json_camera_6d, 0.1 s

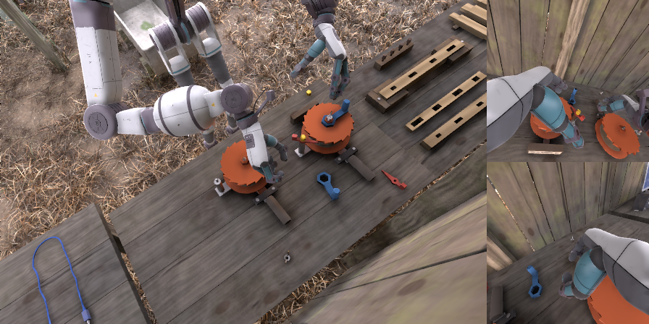R 123 17 872, 71 45 54, -26 88 -40, 19, tips 25 31 133, 25 86 135, 9 54 93. L 216 -242 873, -42 83 37, -75 -55 38, 119, tips 21 14 152, 30 -130 154, 6 -130 154. Base. Camera 910, -11 -45 -88
{"right": {"position": [0.123, 0.017, 0.872], "rotation": [0.658, -0.141, -0.739, -0.258, 0.880, -0.398], "gripper": 0.019, "thumb": [0.025, 0.031, 0.133], "index": [0.025, 0.086, 0.135], "middle": [0.009, 0.054, 0.093]}, "left": {"position": [0.216, -0.242, 0.873], "rotation": [-0.517, 0.121, -0.847, -0.747, -0.547, 0.378], "gripper": 0.119, "thumb": [0.021, 0.014, 0.152], "index": [0.030, -0.130, 0.154], "middle": [0.006, -0.130, 0.154]}, "base": [0.000, 0.000, 0.000]}

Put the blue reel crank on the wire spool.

{"right": {"position": [0.178, 0.037, 0.873], "rotation": [0.658, -0.052, -0.751, -0.366, 0.849, -0.380], "gripper": 0.019, "thumb": [0.025, 0.030, 0.133], "index": [0.026, 0.086, 0.135], "middle": [0.009, 0.055, 0.092]}, "left": {"position": [0.213, -0.255, 0.891], "rotation": [-0.496, 0.136, -0.858, -0.775, -0.515, 0.366], "gripper": 0.119, "thumb": [0.021, 0.013, 0.152], "index": [0.030, -0.130, 0.154], "middle": [0.006, -0.130, 0.154]}, "base": [0.000, 0.000, 0.000]}
